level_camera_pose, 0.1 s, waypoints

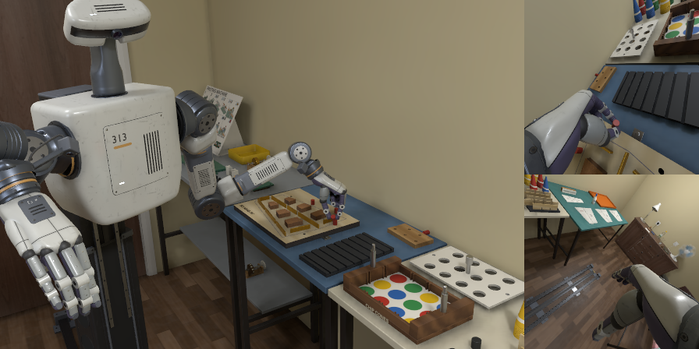R -290 382 634, 0 100 0, 76 0 -65, 96, tips 15 -12 123, 21 106 124, 4 106 125, -13 107 122, -28 104 102. L 190 682 1494, -1 99 -11, -99 1 17, 2, tips 15 -34 125, 16 -58 126, 7 -44 66, -10 -42 59, -22 -41 53. Base. Camera 751, -2 34 94, 100 5 0
R428596409500600500576500435096t500500500i500500500m500500500r500500500l500500500 L547670623499599489401501517002t500500500i500500500m500500500r500500500l500500500 B500500500

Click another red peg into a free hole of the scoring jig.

L540671622496593463401500511000t501491498i501508498m500500499r500499499l500499500
